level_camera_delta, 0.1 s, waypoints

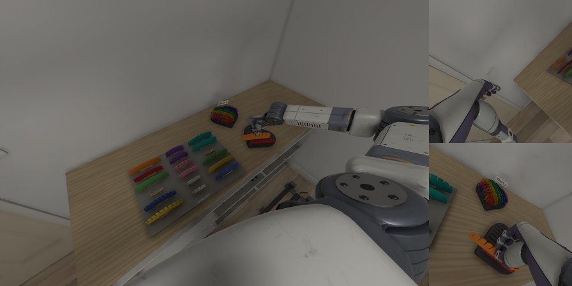R 227 562 536, 6 100 -6, -15 7 99, 0, tips 16 41 124, 22 54 122, 4 53 124, -10 41 67, -21 38 63. L -596 198 -29, 0 100 0, 44 0 -90, 96, tips 15 12 123, 21 -106 124, 4 -106 125, -13 -107 122, -28 -104 102. Base. Head -26 50. Camera 687, 0 77 64, 100 0 0

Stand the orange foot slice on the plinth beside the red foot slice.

R558500533499506499500t501514495i499493496m501494497r499499500l500500500 L500500500 B500500500 E504500
